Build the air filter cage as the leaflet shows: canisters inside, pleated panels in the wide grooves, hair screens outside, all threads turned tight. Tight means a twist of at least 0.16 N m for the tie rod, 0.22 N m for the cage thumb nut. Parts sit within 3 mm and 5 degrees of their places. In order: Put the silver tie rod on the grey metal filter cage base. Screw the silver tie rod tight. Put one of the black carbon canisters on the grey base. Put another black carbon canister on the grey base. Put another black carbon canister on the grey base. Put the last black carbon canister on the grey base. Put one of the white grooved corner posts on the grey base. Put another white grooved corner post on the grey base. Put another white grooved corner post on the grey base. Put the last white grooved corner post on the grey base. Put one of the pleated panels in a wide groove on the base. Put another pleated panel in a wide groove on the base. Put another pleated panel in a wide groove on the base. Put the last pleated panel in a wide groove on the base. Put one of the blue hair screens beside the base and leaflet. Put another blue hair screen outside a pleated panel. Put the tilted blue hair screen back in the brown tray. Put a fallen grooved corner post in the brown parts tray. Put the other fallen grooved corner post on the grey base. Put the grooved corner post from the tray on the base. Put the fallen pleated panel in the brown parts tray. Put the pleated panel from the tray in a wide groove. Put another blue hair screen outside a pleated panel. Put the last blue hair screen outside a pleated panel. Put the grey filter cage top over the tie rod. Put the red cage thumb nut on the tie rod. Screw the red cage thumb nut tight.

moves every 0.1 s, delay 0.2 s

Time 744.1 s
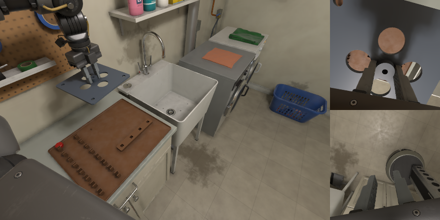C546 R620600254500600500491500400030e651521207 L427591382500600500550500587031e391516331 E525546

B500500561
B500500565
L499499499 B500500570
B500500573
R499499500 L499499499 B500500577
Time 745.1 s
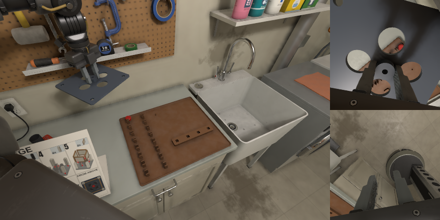C546 R620600255500600500491500400030e651520209 L427592382500600500550500587031e389516329 E525546

B500500584
B500500584
R500500499 B500500583
B500500581
B500500579
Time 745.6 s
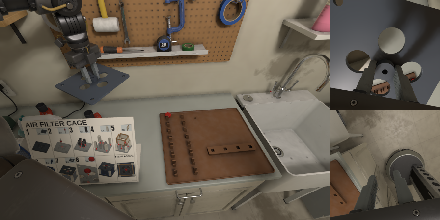C546 R620600255500600500491500400030e651520209 L427592382500600500550500587031e389516329 E525546

B500500575
B500500572
B500500568
B500500564
B500500559
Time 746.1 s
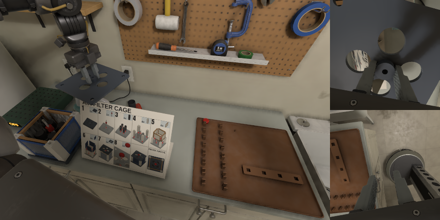C546 R620600255500600500491500400030e652520208 L427592382500600500550500587031e390516330 E525546

B500500554
L501499499 B500500548
R501500498 B500500543
L502498500 B500500537
B500500530
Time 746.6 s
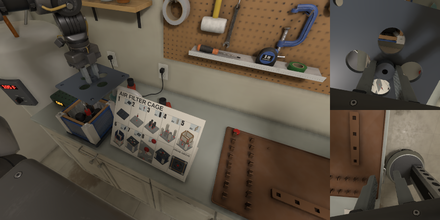C546 R620600255500600500491500400030e652520206 L427592382500600500550500587031e391516331 E525546

B500500524
L501499499 B500500518
R501500499 L502499500 B500500511
hold
hold
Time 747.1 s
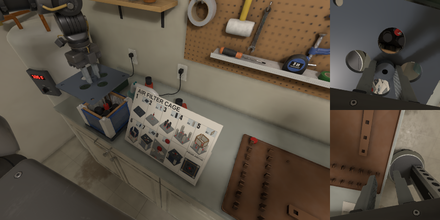C546 R620600255500600500491500400030e651521204 L427592382500600500550500587031e393516332 E525546

hold
L499507506 B500500500
L496516514500501500500
L494528523500502500500
L493537530500502500500
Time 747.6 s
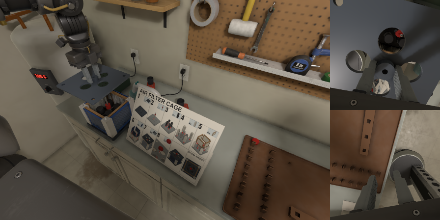C546 R620600255500600500491500400030e651521204 L427593384500600500550500587031e394518335 E525546

L493545531
L494547527501501500500
L496546516
L498542506
L500532500e498524505
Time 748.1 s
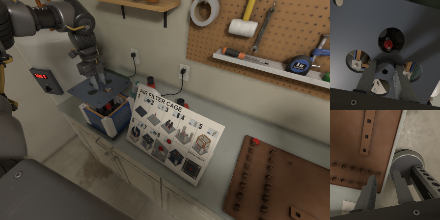C546 R620600254500600500491500400030e651521203 L424614397500600500552500585031e402529343 E525546

L500521499e497520503
L500509499e497512501
hold
L501499500
L500499499
